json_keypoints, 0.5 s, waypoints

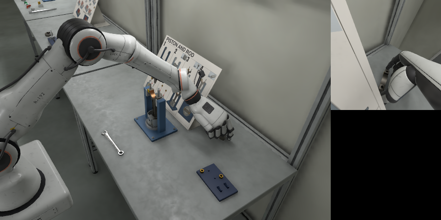R 804 -133 29, 30 4 -95, 16 -99 1, 66, tips 21 7 177, 22 126 178, 9 62 106, -14 57 94, -30 55 85. Base. Camera 127 -633 778, 49 62 -62, 78 -62 0
{"arm": {"points": [768.1, -136.9, 143.2, 797.4, -90.2, 28.3, 811.0, -174.8, 29.4], "thumb": [21.5, 6.8, 177.0], "index": [21.5, 125.8, 178.3], "middle": [8.7, 61.7, 105.8], "ring": [-14.1, 57.2, 93.9], "little": [-29.9, 55.4, 84.7]}, "base": [0.0, 0.0, 0.000]}

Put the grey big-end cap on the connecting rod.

{"arm": {"points": [768.1, -136.8, 143.2, 799.6, -103.8, 28.4, 808.8, -161.2, 29.2], "thumb": [21.6, 19.3, 176.5], "index": [21.5, 113.9, 176.3], "middle": [8.0, 61.7, 105.3], "ring": [-14.9, 57.2, 93.9], "little": [-29.5, 55.6, 84.3]}}
